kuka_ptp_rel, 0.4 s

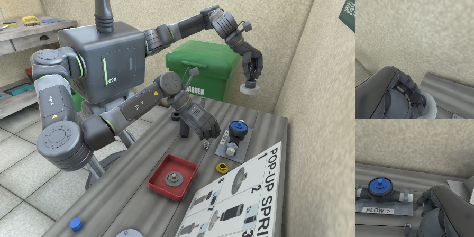R joints 83 24 -73 111 43 -80 94, 517 39 81, 3 42 -91, 100 -7 1, 23, tips 15 20 125, 15 73 125, 6 43 74, -10 40 66, -21 40 59. L joints 135 63 -112 118 67 -88 120, 524 327 196, 34 -20 -92, -50 -87 0, 18, tips 14 -28 124, 21 -61 125, 3 -61 125, -12 -55 122, -28 -56 109. Torso joints 187. Base. Camera 769 -434 511, -52 63 -58, 76 65 2

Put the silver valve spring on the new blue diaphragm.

R: PTP_REL {A1 -2.22, A2 0.17, A3 -1.12, A4 -0.03, A5 -2.80, A6 1.03, A7 0.82}
R: SET_little({little_x -0.4, little_y -1.0, little_z 0.8})
L: GRIP(3.1)
